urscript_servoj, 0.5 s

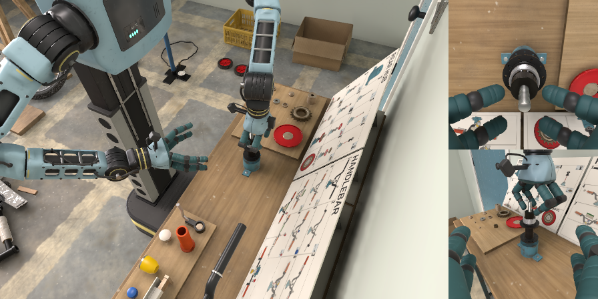R joints -38 65 -25 124 26 22 91, 320 -133 174, 63 76 -17, 77 -64 -1, 112, tips 19 -66 131, 19 66 131, -19 66 131, -19 -66 131. L joints 82 8 -108 77 -94 69 161, 459 -15 134, -1 0 -100, 1 100 0, 33, tips 19 25 110, 19 -25 110, -19 -24 109, -19 24 109. Torso joints 823. Base. Camera 706 -572 905, -33 51 -80, 88 48 -7
servoj([-0.6625, 1.1280, -0.4343, 2.1574, 0.4579, 0.3813, 1.5909]) # right
rq_move(0) # right
set_thumb([0.019, -0.066, 0.131]) # right
set_index([0.019, 0.066, 0.131]) # right
set_middle([-0.019, 0.066, 0.131]) # right
set_ring([-0.019, -0.066, 0.131]) # right
servoj([1.4287, 0.1352, -1.8881, 1.3478, -1.6357, 1.2120, 2.8100]) # left
rq_move(180) # left
set_thumb([0.019, 0.025, 0.110]) # left
set_index([0.019, -0.025, 0.110]) # left
set_middle([-0.019, -0.024, 0.109]) # left
set_ring([-0.019, 0.024, 0.109]) # left
set_torso([0.823])
set_base([0.000, 0.000, 0.0000])

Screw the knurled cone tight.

servoj([-0.6615, 1.1278, -0.4349, 2.1570, 0.4577, 0.3810, 1.5913]) # right
servoj([1.4285, 0.1336, -1.8890, 1.3464, -1.6377, 1.2093, 2.7770]) # left
rq_move(231) # left
set_thumb([0.019, 0.015, 0.109]) # left
set_index([0.019, -0.015, 0.108]) # left
set_middle([-0.019, -0.014, 0.108]) # left
set_ring([-0.019, 0.014, 0.108]) # left
set_base([0.000, 0.000, -0.0002])
